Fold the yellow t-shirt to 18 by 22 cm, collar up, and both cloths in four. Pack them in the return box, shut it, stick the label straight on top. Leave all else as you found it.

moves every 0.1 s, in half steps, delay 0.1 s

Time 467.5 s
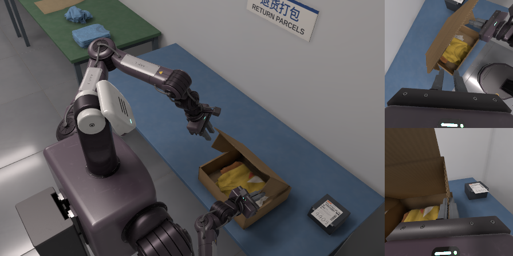C545 R578764430579523557557504418002e521743315 L525721463541590512461529413024e429650487

L525482495509528518500
L532484500509528518500e558470472
L537486503510528517500e560460461
L535488505510526517500e558464460
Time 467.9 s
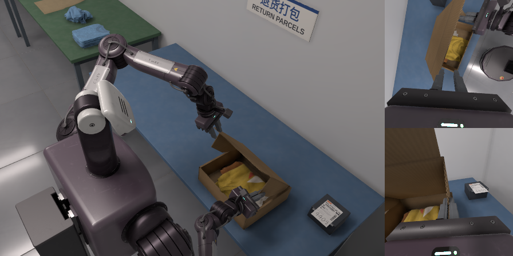C545 R578764430579523557557504418003e521743315 L531717463530595510439528426024e440644482

L533490505510522514500
L527492503507518512500
L518494502504512508500
L511498502502506504500
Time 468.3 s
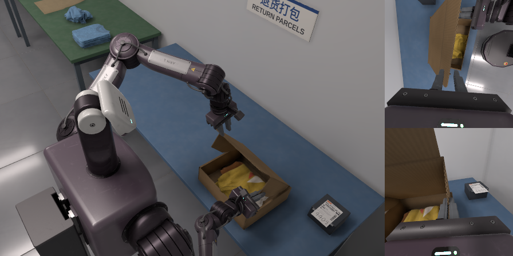C545 R578764430579523557557504418003e521743315 L539715464522597512425524439024e451638474

L502500501502504501500
hold
hold
hold
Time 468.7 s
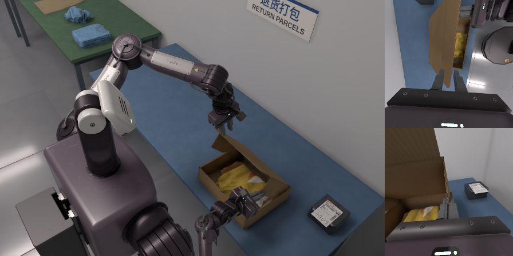C545 R578764430579523557557504418003e521743315 L539715465521597512423524441024e453638472

hold
L507498504500498500540
L515500510500498500540
L524502514501500503540
L530504516501502503535
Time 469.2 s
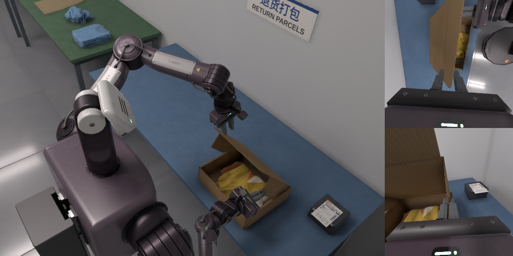C545 R578764430579523557557504418003e521743315 L541715466521597512424524440030e454638472

L534506518499500502500
L533508520499500502500
L528510516501500503500
L523510513501500503500
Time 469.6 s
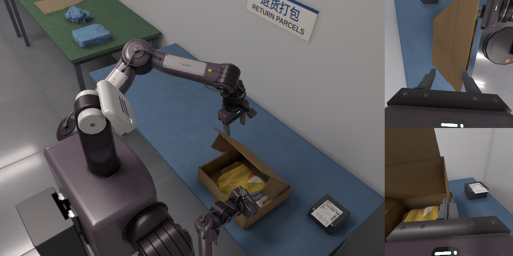C545 R578764430579523557557504418003e521743315 L549717470519598512423522440065e462640468

L518510510499500502500
L513512506499500502500
L508512506501500503500
L505512503501500503500
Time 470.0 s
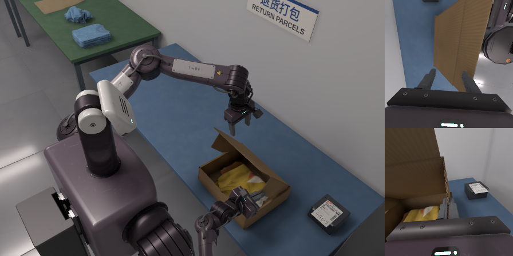C545 R578764430579523557557504418003e521743315 L554720473517598511422520440065e467643464

L502514501498500503500
L498516499
L492516494
L482518490502498501500
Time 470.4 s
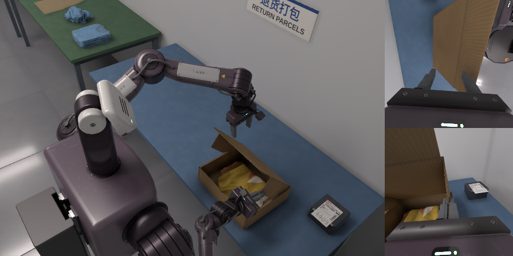C545 R578764430579523557557504418003e521743315 L555723473514598510422517440065e470645463

L478520485
L480520484499500502500e493502507
L482520488
L482524488498500503500
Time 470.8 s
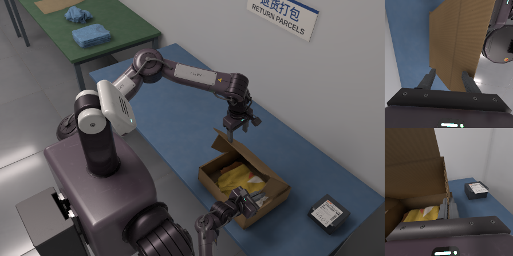C545 R578764430579523557557504418003e521743315 L552727471513599511422517440065e468645465

L483528489
L484532492498500503500
R498494499502500501507 L489534495
R498494499 L494536498499500502500
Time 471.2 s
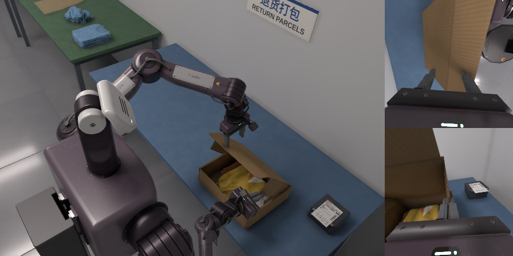C545 R578764430579523557558504418003e521743315 L549732468511599509422514439065e468647467

L499538502
L501538503500500500500
L504536505500500500500
L506532506500500500500
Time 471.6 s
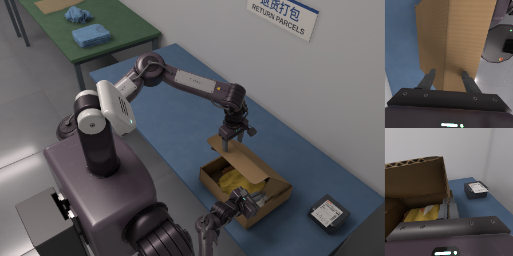C545 R579764430579524556557504418003e521743315 L548739468508599507421511439066e469651467

L507532507500500500500
L509530511500500500500
L511526512500500500500
L512522511500500500500
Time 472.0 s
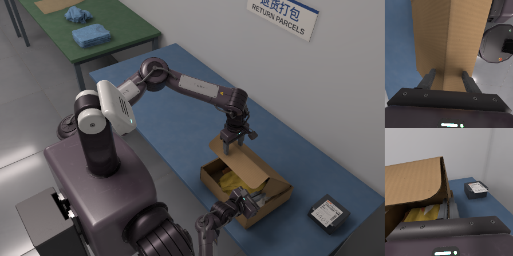C545 R579764430579524556557504418003e521743315 L550745469507600505421508439066e473655466

L509516508
L506510506
L502506504
hold
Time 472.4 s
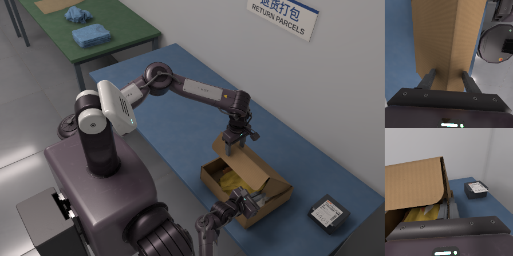C545 R579764430579524556557504418003e521743315 L552748471506600504421507439066e475658464

hold
R494496501501498498521 L499502502501500498497
hold
hold
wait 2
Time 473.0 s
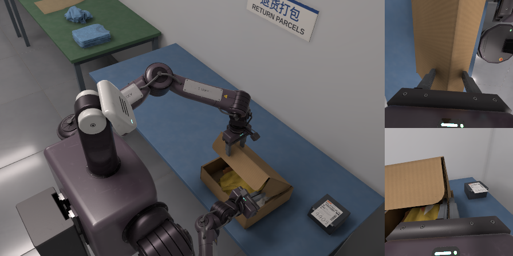C545 R579764430579524556557504418003e521743315 L552749471506600504421507439066e475658464

L499502502503498499497
hold
L497502501500500500497
hold
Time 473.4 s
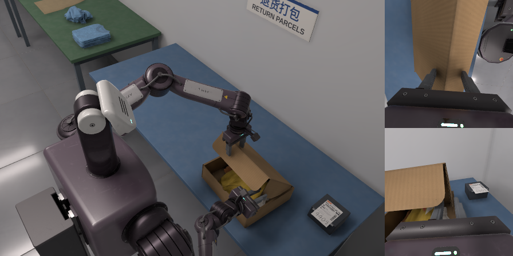C545 R578764430579523557558504418024e521743315 L552749471506600505421508439061e476658464

L498500503500500500497
hold
L497502501501498498497
hold
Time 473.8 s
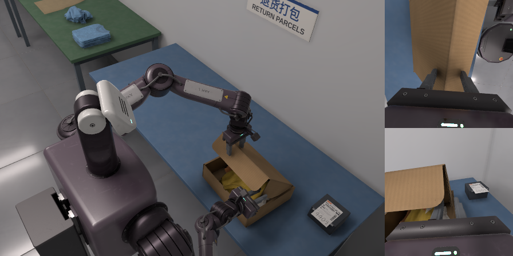C545 R578764430579523557558504418024e521743315 L552749471505600505421507440058e476658463

R498498499 L497500501
L499500502500500500500
hold
L497500501
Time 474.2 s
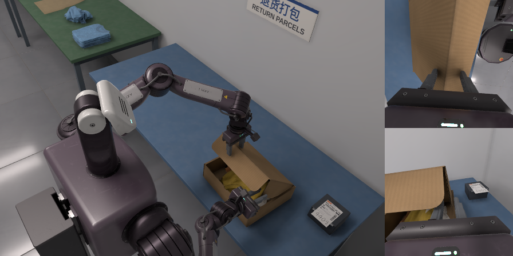C545 R578764430579523557558504418024e521743315 L552749471506600505421507439056e476658464

hold
hold
R487496491 L494498498500500500526
R475494480 L492498497
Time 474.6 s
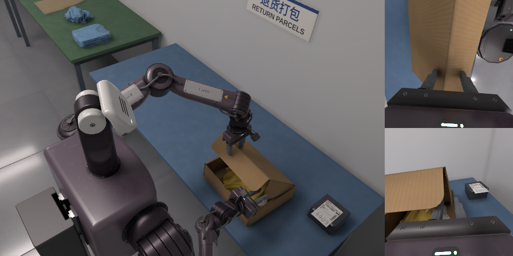C545 R578764430579523557558504418024e521743315 L552749471506600505421507439055e476658464

R470490470 L491500496
R474484463498500503500 L489500495
R493480449489498509500 L489500495
R515476435483496515500 L491502496
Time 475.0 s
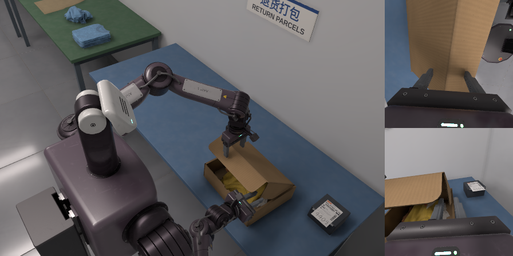C545 R573762424578525557558504418024e519742309 L551749470505600504421507439082e475658465

R532472428483494518500e546438418 L494506498
R535468430482494519500e549426420 L494510498
R526460457482496519500 L492510497
R515452488482498519500e504490491 L492512497500502500500
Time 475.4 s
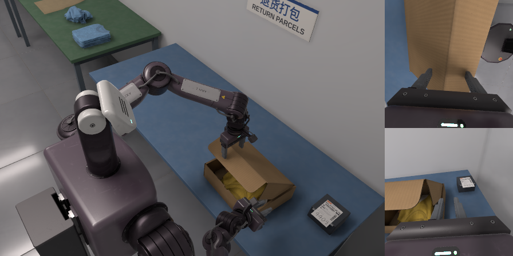C545 R579756409572542555561501420024e527729291 L550750470505600505421507439082e474658466

R513450509484498516500e468544534 L493514500
R518452517487498515500e441584581 L490514500500502500500
R521452519488500514500e431594627 L490514500500504500500
R527456521485500514500e440580664 L491514499
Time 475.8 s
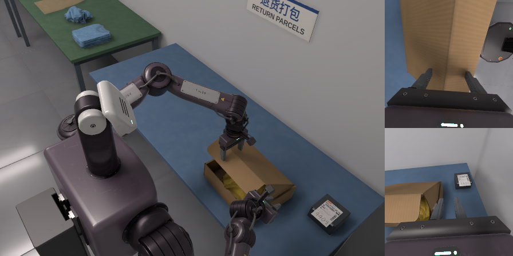C545 R583745409565557551561501421024e522736297 L548753469505600504420506440082e473659467

R531462526486500517500 L492514497501504498500
R529468532488500518500 L492514497
R525480538489500517500 L492514497500502500500
R517490546490500515500 L491514496
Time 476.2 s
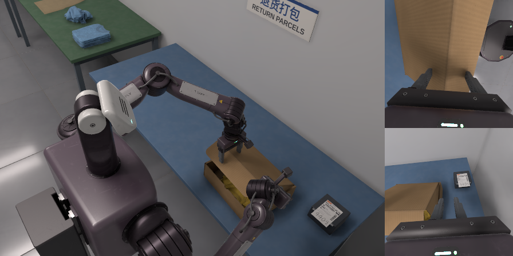C545 R591737414557570544561501421024e512747334 L547756469505600504418507443082e473660468

R509496554490502515500 L492512494
R500496568491504513500 L492512494500500500500
R492496579491504513500 L492510494
R487498583491502513500 L492508494
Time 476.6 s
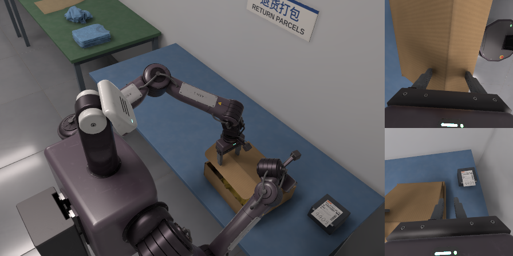C545 R594736427549579538560502420024e519742350 L546759468505600504418506443082e473662468

R482498580492502512500 L492506494
R481498567496502509500 L492506494499500502500
R485498550497500508500 L493504496
R489498534497500505500
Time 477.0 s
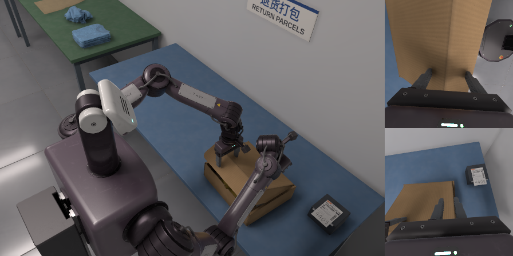C545 R591736444542585532558502418024e526733362 L545761467505600503418506443082e472663469

L495500497
hold
hold
hold
